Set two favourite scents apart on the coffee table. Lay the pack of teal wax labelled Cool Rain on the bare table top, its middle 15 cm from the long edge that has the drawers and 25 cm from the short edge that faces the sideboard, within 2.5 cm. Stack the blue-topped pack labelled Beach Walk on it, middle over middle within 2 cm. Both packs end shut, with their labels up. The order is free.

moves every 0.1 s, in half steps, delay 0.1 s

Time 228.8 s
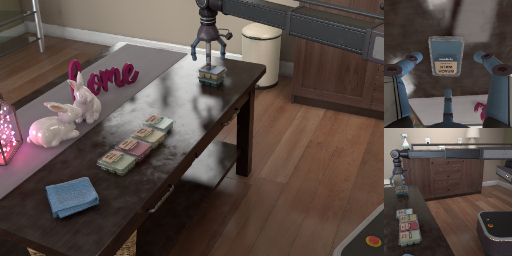C531 R511681685500600500412500452110t500437647i555532647m446531647e528619666

R500434500e499440501
R500448500e499448501
hold
hold
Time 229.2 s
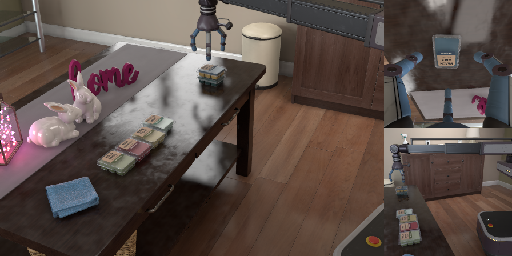C531 R511672685500600500412500452110t500437647i555532647m446531647e528610666

hold
hold
hold
hold
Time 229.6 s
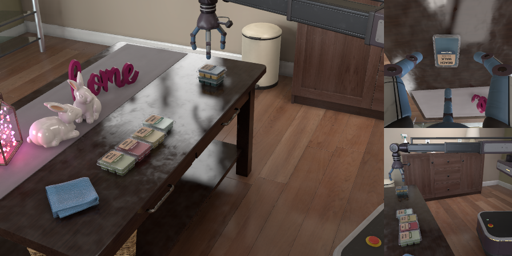C531 R511672685500600500412500452110t500437647i555532647m446531647e528610666

hold
hold
hold
hold
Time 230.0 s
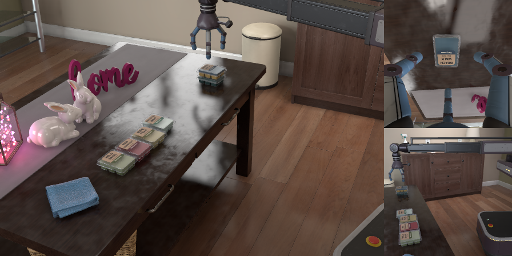C531 R511672685500600500412500452110t500437647i555532647m446531647e528610666

done
